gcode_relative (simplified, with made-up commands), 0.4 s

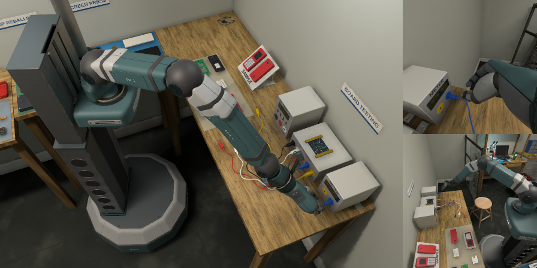R 752 -349 903, 64 21 -74, 32 -95 0, 6, tips 15 32 124, 16 62 125, 7 43 74. Base. Camera 395 -763 1908, -1 56 -83, 100 -1 -2

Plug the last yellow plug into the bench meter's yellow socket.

G91 G1 X-1.1 Y-0.7 Z1.8 A0.0 B0.0 C0.0 S5.9
